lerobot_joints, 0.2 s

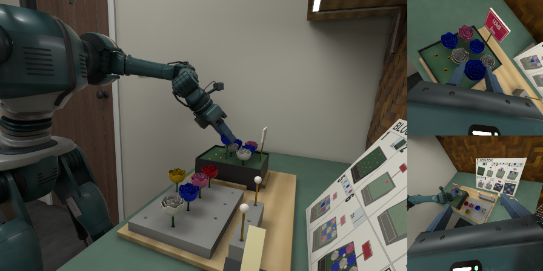R joints 67 63 -9 127 -85 88 30, 397 -232 492, 69 52 -50, 54 -83 -12, 110. L joints 82 34 -93 103 -138 97 110, 550 200 163, 53 41 -74, 64 -77 3, 43. Torso joints 414. Base. Camera 689 -475 322, -30 93 -23, 95 32 4
{"right_j1.pos": 66.9, "right_j2.pos": 62.9, "right_j3.pos": -9.0, "right_j4.pos": 126.6, "right_j5.pos": -85.1, "right_j6.pos": 88.4, "right_j7.pos": 30.0, "right_grip.pos": 100, "left_j1.pos": 82.3, "left_j2.pos": 34.2, "left_j3.pos": -93.5, "left_j4.pos": 102.9, "left_j5.pos": -138.4, "left_j6.pos": 96.6, "left_j7.pos": 109.6, "left_grip.pos": 39, "t1.pos": 414.1, "forward.pos": 0.0, "left.pos": 0.0, "turn_left.pos": 0.0}

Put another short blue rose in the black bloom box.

{"right_j1.pos": 66.9, "right_j2.pos": 62.9, "right_j3.pos": -9.0, "right_j4.pos": 126.6, "right_j5.pos": -85.1, "right_j6.pos": 88.4, "right_j7.pos": 30.0, "right_grip.pos": 100, "left_j1.pos": 82.1, "left_j2.pos": 34.1, "left_j3.pos": -93.6, "left_j4.pos": 102.8, "left_j5.pos": -138.6, "left_j6.pos": 96.4, "left_j7.pos": 109.7, "left_grip.pos": 34, "t1.pos": 414.1, "forward.pos": 0.0, "left.pos": 0.1, "turn_left.pos": 0.0}
